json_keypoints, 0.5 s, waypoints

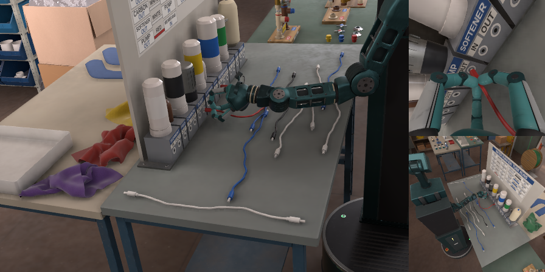R 220 -601 42, 1 -87 -50, -1 50 -87, 3, tips 0 -6 132, 10 6 136, -10 6 136. Base. Camera 1656 18 850, -79 -36 -50, -35 93 -12
{"arm": {"points": [219.0, -497.1, 102.2, 220.1, -606.8, 52.2, 219.9, -595.4, 32.4], "thumb": [0.0, -6.4, 132.4], "index": [9.7, 5.6, 136.2], "middle": [-10.1, 5.8, 136.4]}, "base": [0.0, 0.0, 0.000]}

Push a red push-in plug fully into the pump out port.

{"arm": {"points": [218.9, -511.9, 102.1, 219.9, -620.9, 50.8, 219.8, -610.9, 33.5], "thumb": [0.0, -2.8, 131.3], "index": [-1.7, -1.4, 127.7], "middle": [1.3, -0.6, 127.9]}}
